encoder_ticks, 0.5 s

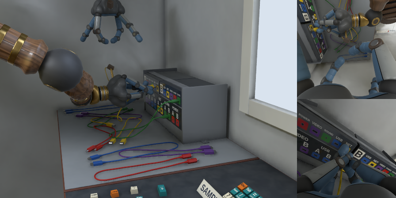R joints 8 62 -108 84 -32 -82 -148, 821 156 956, 100 7 2, 7 -98 -21, 0, tips 0 13 172, -13 23 169, -18 -14 163, 14 -19 162. L joints -54 93 80 103 -96 -99 -9, 674 207 1139, 0 0 -100, -76 -65 0, 23, tips 0 21 163, 146 0 157, 0 -21 162, -146 0 158. Torso joints 346. Base. Camera 460 -1057 1209, 27 93 -23, 96 -29 -3
2140,2748,822,3005,1680,1114,359,0,0,13,172,-13,23,169,-18,-14,163,14,-19,162,1438,3107,2959,3217,959,927,1941,23,0,21,163,146,0,157,0,-21,162,-146,0,158,346,0,0,2048

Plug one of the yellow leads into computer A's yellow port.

2137,2743,823,3016,1674,1088,352,0,0,19,167,-29,0,159,0,-19,161,17,0,162,1435,3108,2957,3221,959,927,1939,23,0,21,163,146,0,157,0,-21,163,-146,0,158,346,1,0,2048
